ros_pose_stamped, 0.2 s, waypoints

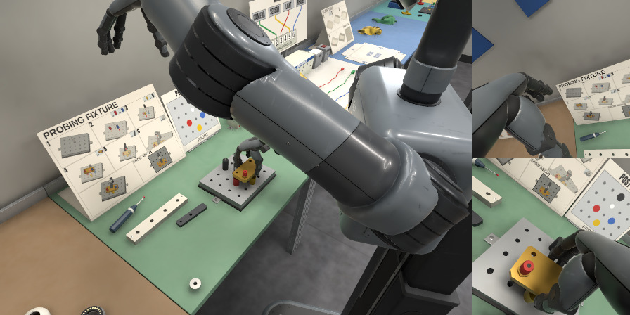R 365 -282 79, -5 8 -100, 92 -38 -8, 52, tips 17 10 123, 27 79 125, 6 79 124, -14 43 56. L 599 -82 533, 0 0 -100, -100 0 0, 96, tips 17 13 122, 29 -106 123, 6 -107 125, -18 -107 121. Base. Camera 253 535 783, 14 -77 -63, -97 -22 4
right_pose: {position: {x: 0.3650, y: -0.2822, z: 0.0786}, orientation: {x: -0.832, y: -0.553, z: 0.000, w: 0.045}}
right_gripper: {position: 0.0524}
right_thumb: {thumb_x: 0.0170, thumb_y: 0.0104, thumb_z: 0.1235}
right_index: {index_x: 0.0265, index_y: 0.0794, index_z: 0.1248}
right_middle: {middle_x: 0.0056, middle_y: 0.0791, middle_z: 0.1243}
right_ring: {ring_x: -0.0136, ring_y: 0.0431, ring_z: 0.0561}
left_pose: {position: {x: 0.5991, y: -0.0824, z: 0.5332}, orientation: {x: 0.707, y: -0.707, z: 0.000, w: 0.000}}
left_gripper: {position: 0.0960}
left_thumb: {thumb_x: 0.0169, thumb_y: 0.0126, thumb_z: 0.1220}
left_index: {index_x: 0.0291, index_y: -0.1060, index_z: 0.1235}
left_middle: {middle_x: 0.0056, middle_y: -0.1069, middle_z: 0.1246}
left_ring: {ring_x: -0.0180, ring_y: -0.1070, ring_z: 0.1210}
base: {forward: 0.0000, left: 0.0000, turn_left: 0.000}

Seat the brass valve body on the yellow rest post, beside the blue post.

right_pose: {position: {x: 0.3642, y: -0.2819, z: 0.0741}, orientation: {x: -0.832, y: -0.552, z: 0.005, w: 0.052}}
right_gripper: {position: 0.0372}
right_thumb: {thumb_x: 0.0200, thumb_y: 0.0424, thumb_z: 0.1175}
right_index: {index_x: 0.0254, index_y: 0.0653, index_z: 0.1230}
right_middle: {middle_x: 0.0056, middle_y: 0.0653, middle_z: 0.1216}
right_ring: {ring_x: -0.0135, ring_y: 0.0432, ring_z: 0.0560}
left_pose: {position: {x: 0.6006, y: -0.0831, z: 0.5327}, orientation: {x: 0.707, y: -0.707, z: -0.001, w: 0.001}}
base: {forward: 0.0002, left: -0.0001, turn_left: 0.000}
